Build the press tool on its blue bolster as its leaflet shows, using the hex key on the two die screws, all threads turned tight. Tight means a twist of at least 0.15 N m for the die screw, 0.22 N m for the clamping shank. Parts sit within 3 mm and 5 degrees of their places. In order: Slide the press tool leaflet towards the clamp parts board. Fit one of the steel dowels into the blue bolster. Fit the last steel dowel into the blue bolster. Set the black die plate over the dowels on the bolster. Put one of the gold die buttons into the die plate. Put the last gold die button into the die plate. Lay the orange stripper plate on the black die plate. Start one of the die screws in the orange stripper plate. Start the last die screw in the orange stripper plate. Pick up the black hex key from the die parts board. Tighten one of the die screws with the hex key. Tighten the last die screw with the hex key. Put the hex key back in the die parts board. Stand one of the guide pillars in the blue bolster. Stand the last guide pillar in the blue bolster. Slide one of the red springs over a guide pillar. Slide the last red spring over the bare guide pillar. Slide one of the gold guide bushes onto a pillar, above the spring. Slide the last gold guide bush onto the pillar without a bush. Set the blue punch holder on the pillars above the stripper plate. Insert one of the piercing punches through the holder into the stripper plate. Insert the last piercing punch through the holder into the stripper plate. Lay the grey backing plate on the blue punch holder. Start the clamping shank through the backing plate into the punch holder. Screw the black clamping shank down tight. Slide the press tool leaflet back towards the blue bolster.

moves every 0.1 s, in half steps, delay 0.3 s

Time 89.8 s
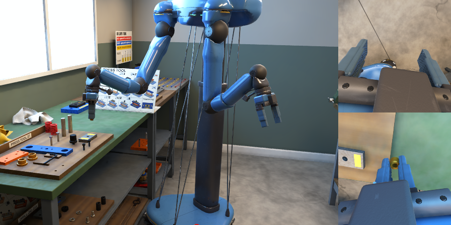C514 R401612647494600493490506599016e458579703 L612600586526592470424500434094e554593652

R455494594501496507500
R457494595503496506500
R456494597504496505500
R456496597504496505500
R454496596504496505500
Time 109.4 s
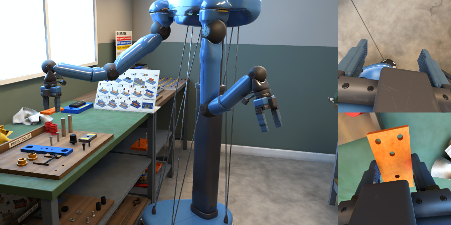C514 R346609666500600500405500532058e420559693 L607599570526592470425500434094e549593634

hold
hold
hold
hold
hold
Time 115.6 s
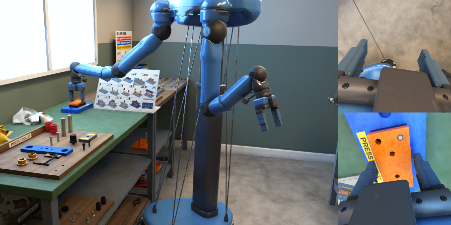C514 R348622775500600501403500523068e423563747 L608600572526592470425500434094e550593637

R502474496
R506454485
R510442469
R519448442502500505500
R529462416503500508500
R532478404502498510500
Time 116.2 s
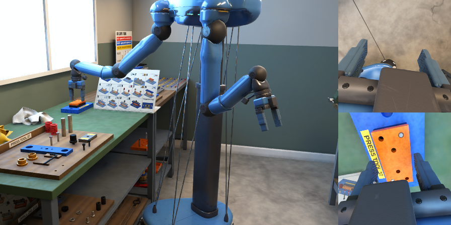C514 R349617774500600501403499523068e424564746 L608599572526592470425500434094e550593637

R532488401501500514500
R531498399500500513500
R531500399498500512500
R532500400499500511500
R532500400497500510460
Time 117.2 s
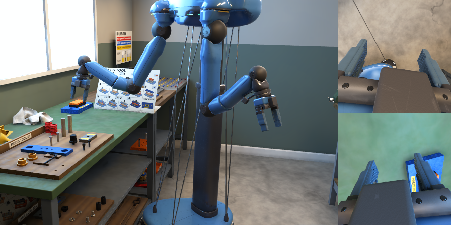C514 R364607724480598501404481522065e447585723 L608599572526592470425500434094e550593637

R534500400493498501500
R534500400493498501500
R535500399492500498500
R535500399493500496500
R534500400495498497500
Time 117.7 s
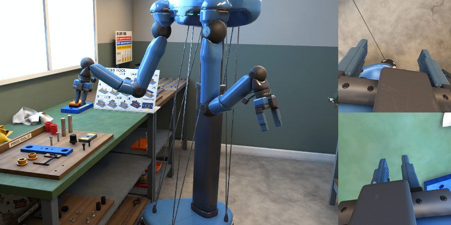C514 R374607696478597495405479523026e455587715 L608599572526592470425500434094e550593637

R534498400496498495500
R535498399494500495500
R537500400497500494500
R536500401497498494500
R536500401497498494500
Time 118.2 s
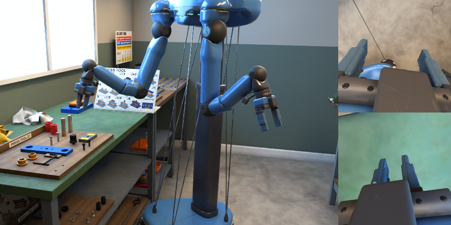C514 R383607668480598490404483523026e457587707 L608599572526592470425500434094e550593637

R537500400499500493500
R536498401502500492500
R536498401503498490500
R538500402503500490500
R537500404505500491500
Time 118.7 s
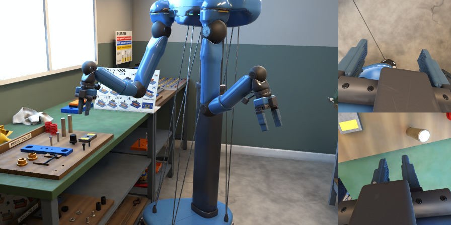C514 R393607640486598489403489524026e455583695 L608599572526592470425500434094e550593637

R537500404507500490500
R537502404510500489500
R537510404509500491500
R535518408505500494500
R528532422504500497500
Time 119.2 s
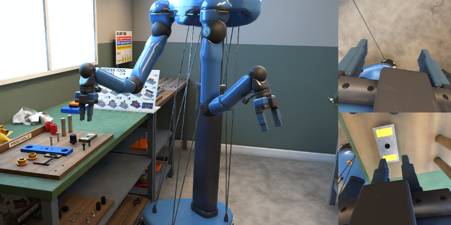C514 R403607613495600494403496523026e452573677 L608599572526592470425500434094e550593637

R520542440
R512540468
R504528488
R500516500
R499504502
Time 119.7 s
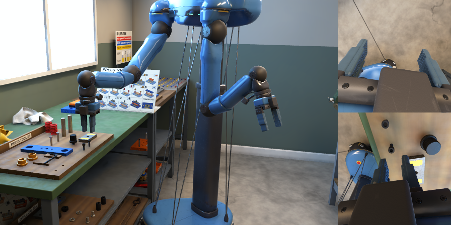C514 R412614590500600501403500523026e451556659 L608600572526592470425500434094e550593637

hold
hold
hold
R500500500
R500502500
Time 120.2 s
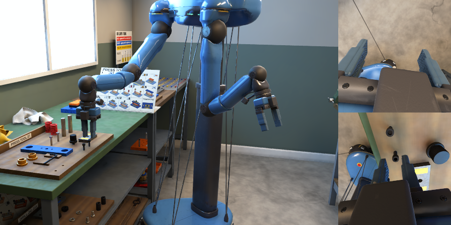C514 R412618588500600500403500523026e451555658 L608600572526592470425500434094e550593637

R497506501
R497514501
R499522502
R500522500
R500516500
R500508500
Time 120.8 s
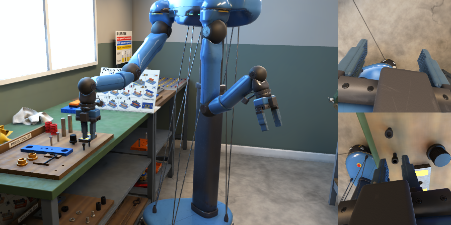C514 R412621589500600500403500523026e451555658 L608599572526592470425500434094e550593637

hold
R500500500
R500500500500500500474
hold
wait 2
R500498500
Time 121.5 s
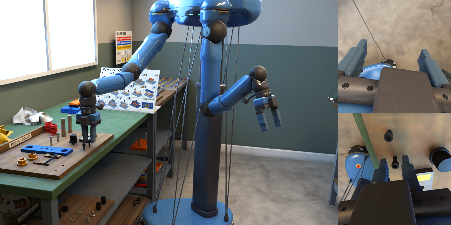C514 R412624589500600500403500523026e451554658 L608599572526592470425500434094e550593637

hold
hold
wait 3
R498500499
hold
hold
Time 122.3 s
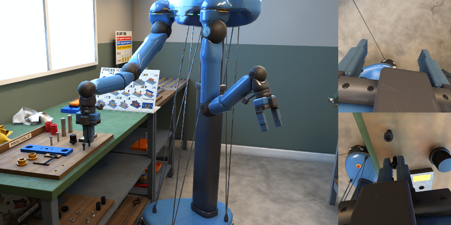C514 R412624589500600500403500523012e451554658 L608600572526592470425500434094e550593637

hold
R500488500
R499474502
R496454512500498500500
R490438528500496500500
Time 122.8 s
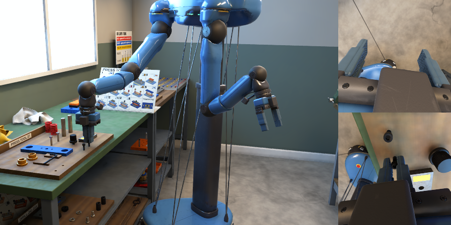C514 R412624588500600500403500523012e450554658 L608600572526592470425500434094e550593637

R482442556497492501500
R472454583495488504500
R468472596495484506500
R464482599492484507500
R464490599490484511500
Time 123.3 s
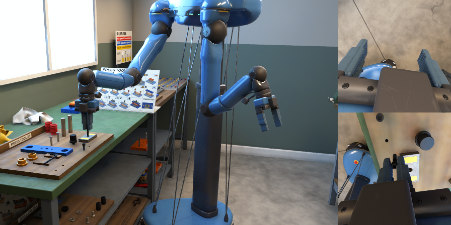C514 R409610597499600498402499518012e451561664 L608600572526592470425500434094e550593637

R463494600491486513500
R465496601495486513500
R466494600498486512500
R464494599498486512500
R463496600501484512500
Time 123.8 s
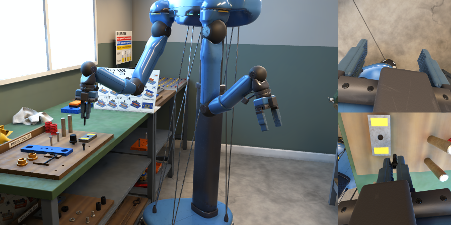C514 R399606624490599488401490504012e454578684 L608599572526592470425500434094e550593637

R465496601503486511500
R465494601503486511500
R466494600505486512500
R465494601508486511500
R465494601509486509500
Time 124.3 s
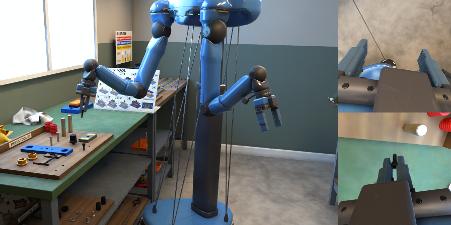C514 R389605652481597486403479490012e457585700 L608599572526592470425500434094e550593637

R465494601510488507500
R465496601511488508500
R465494601511488508500
R465494601511486506500
R467494602512486504500
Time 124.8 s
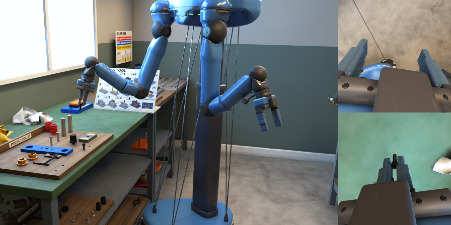C514 R380603680474596489407472476012e458588711 L608599572526592470425500434094e550593637

R467494602514488503500
R467494602513488500500
R467494602513486500500
R467494602512486499500
R468494600513488498500
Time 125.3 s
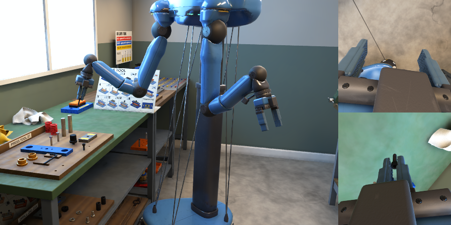C514 R370602708471596496412472461012e455588718 L608599572526592470425500434094e550593637

R469494601512486495500
R469494601510486494500
R469494601510486494500
R469494601507486490500
R470494600505486487500
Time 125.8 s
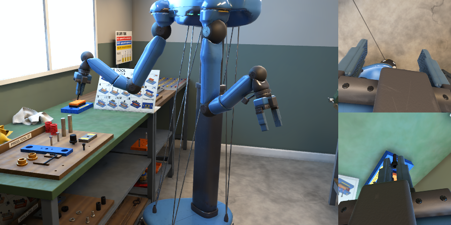C514 R361600737474597502418480447012e446584727 L608600572526592470425500434094e550593637

R470496600504486484500
R472500601501486480500
R473506599497486480500
R473512594496486482500
R476526580498488487500
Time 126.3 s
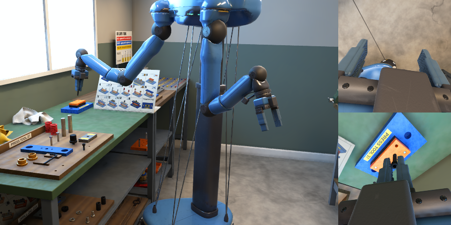C514 R353599765486599504424492435012e433574739 L608600572526592470425500434094e550593637

R482538560499490493500
R489538533500494496500
R496528512
R499514502
hold
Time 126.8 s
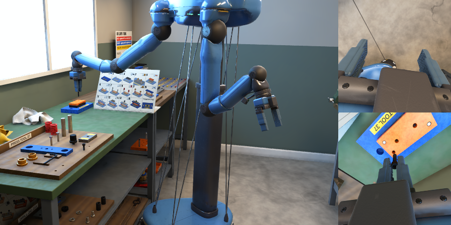C514 R347606787500600500432500427012e420557753 L608599572526592470425500434094e550593637

hold
R498506499
R498510499
R500510500
R500510500
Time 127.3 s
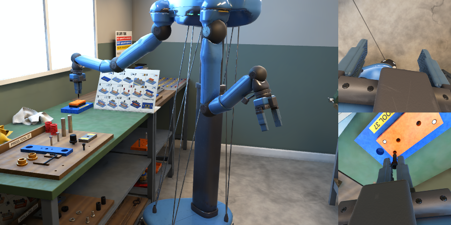C514 R347609787500600501432500427012e420556754 L608599572526592470425500434094e550593637

R500506500
R500502500
R500502500
R500504500
hold
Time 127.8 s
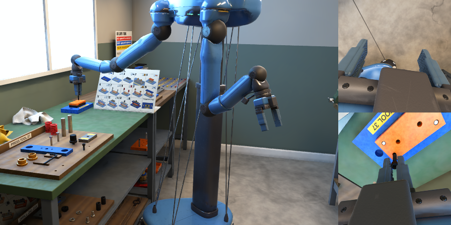C514 R347611787500600500432500427012e419555754 L608599572526592470425500434094e550593637

R500502500
R500502500
hold
hold
hold
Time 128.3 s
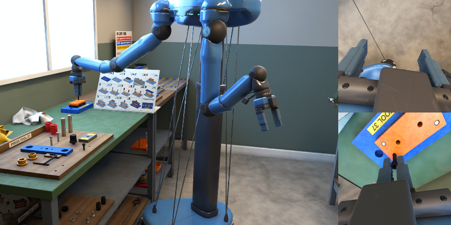C514 R347612787500600500432500427012e419555754 L608599572526592470425500434094e550593637

R500504500
R500510500
R500520500
R500526500
R500522500
R500514500
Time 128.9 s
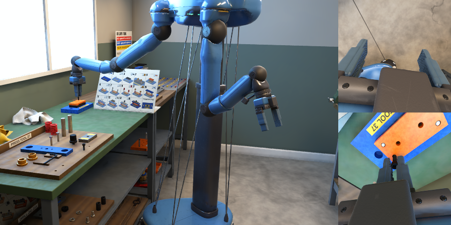C514 R347614787500600500432500427012e419555754 L608599572526592470425500434094e550593637

R500508500
R500502500500508500500
R500502500497544501500
R500500500499584502500
R500500500500602500500
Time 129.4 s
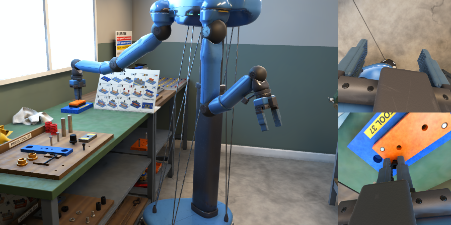C514 R347619787500600501431501427012e419555754 L608599572526592470425500434094e550593637

R500500500500606500500
R501500498500606500500
R500500500500606500500
R501500498500608500500
R500500500500608500500
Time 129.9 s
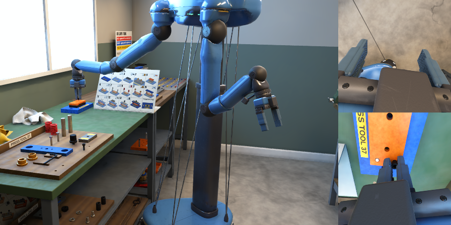C514 R347619788500600500400500502012e419555754 L608599572526592470425500434094e550593637

R501500498500606500500
R500500500499606502500
R501500498499606502500
R500500500500608500500
R501500498498606499500
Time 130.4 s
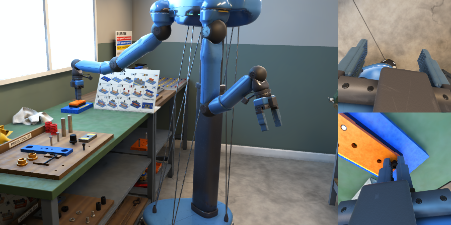C514 R347619788500600500449500586012e419555754 L608599572526592470425500434094e550593637

R501500498498606499500
R501500498500606500500
R501500498500606500500
R501500498499606502500
R501500498499608502500
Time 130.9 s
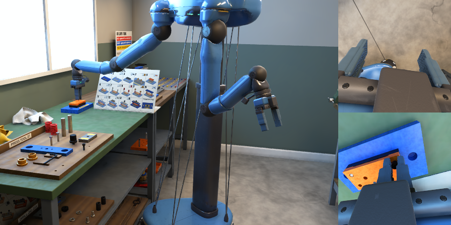C514 R347619788500600500546500589012e419555754 L608599572526592470425500434094e550593637

R501500498498608499500
R501500498498606499500
R501500498500606500500
R501500498500606500500
R499500497499606502500
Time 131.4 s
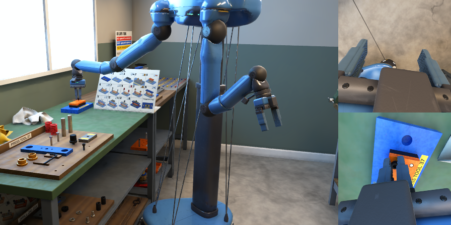C514 R347619788500600500600500507012e419555754 L608599572526592470425500434094e550593637

R499500497499606502500
R499500497500606500500
R499500497500608500500
R499500497500606500500
R501500498499600502500
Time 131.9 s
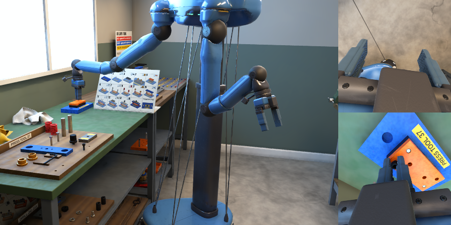C514 R347619788500600500559500419012e419555754 L608599572526592470425500434094e550593637

R501500498499570502500
R500500500500536500511
hold
hold
hold
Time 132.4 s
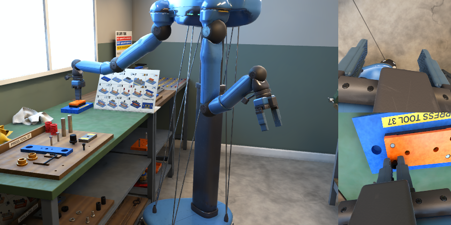C514 R347619788500600500481500402012e420556754 L608599572526592470425500434094e550593637

hold
hold
R500498500
hold
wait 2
R500488500
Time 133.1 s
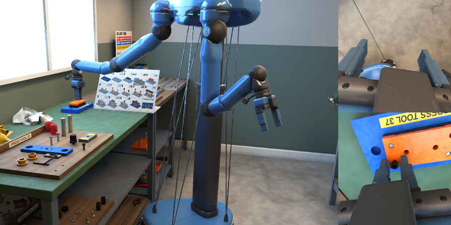C514 R347619787500600500478500402023e419555754 L608599572526592470425500434094e550593637

R502476496
R509464482500496500500
R519460465499492502500
R529474441500484504500
R541494418500478504504
R547506407500476504500
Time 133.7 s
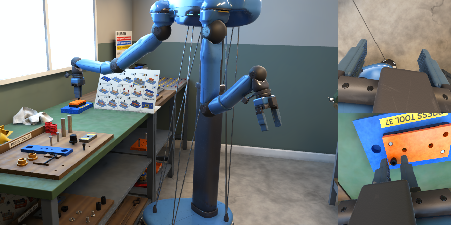C514 R347614786500600500479500402023e421557753 L608599572526592470425500434094e550593637

R548508405501474507500
R548510405501474507500
R548510405502474505500
R548510405502474505500
R548510405502476505500
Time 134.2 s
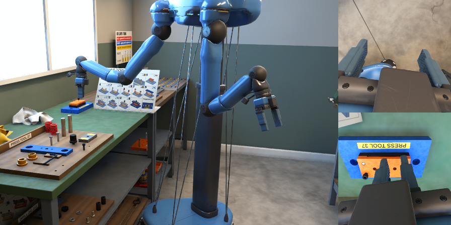C514 R358612764494600500499500400023e435575740 L608599572526592470425500434094e550593637

R548510405502474505500
R544510408502474505500
R541508418502478505500
R535506428501482503500
R525506448500486500500
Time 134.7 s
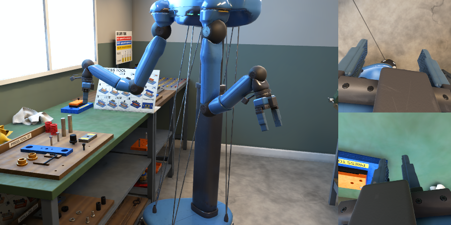C514 R371614738487599500523503403027e452586728 L608599572526592470425500434094e550593637

R516504470500492500500
R507502486500496500500
hold
hold
hold
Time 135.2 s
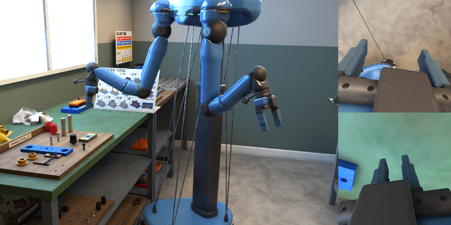C514 R379616721485599500537506407027e462590723 L608600572526592470425500434094e550593637

B502502496
B508509485
B517519469
B526528454
B533534443
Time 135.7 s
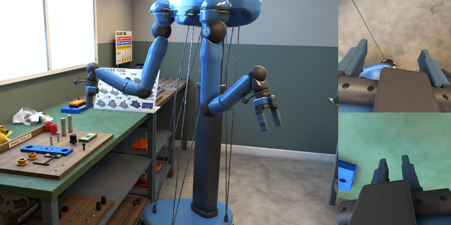C514 R380616722485599500537506407027e462590723 L606599571526592470424500435094e550593637

B537538436
B538539434
B536536437
B532532443
B525525454
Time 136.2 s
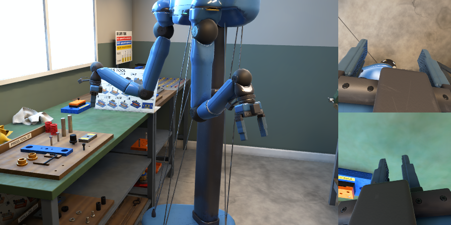C514 R385616728485599503518506402027e465590714 L577600534519592466413500451094e536593614

B517517468
B508508485
hold
hold
hold
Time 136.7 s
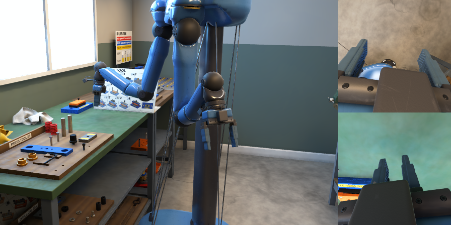C514 R389616734486599506500506400027e466590705 L544600509513592463405501467094e517593593

hold
hold
hold
hold
hold
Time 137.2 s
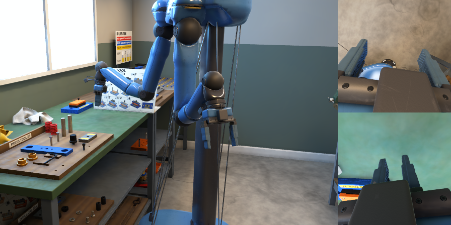C514 R390616735486599505500506400027e467590705 L545599511513592462405500467094e516593593

hold
R501498489500496500500
R503498472502490501500
R506496446504482502500
R508496425505476503500
